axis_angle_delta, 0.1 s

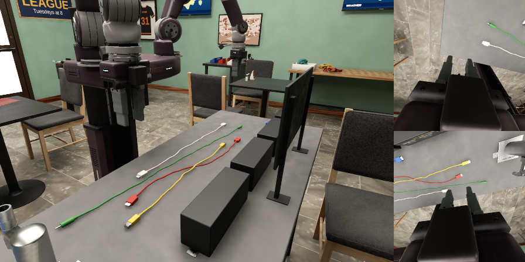R 371 -362 264, 0 0 -100, -8 -100 0, 34. L 278 481 247, 0 0 -100, 7 -100 0, 34. Base. Camera 757 -720 439, -47 80 -38, 86 52 1

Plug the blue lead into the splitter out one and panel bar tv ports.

right position: 0.9 2.4 -1.6; rotation: 0.00 0.01 -1.00 8.0
left position: 1.7 0.1 -1.5; rotation: 0.01 -0.06 1.00 7.5; gripper: 3.4
base: 0.0 0.0 0.0
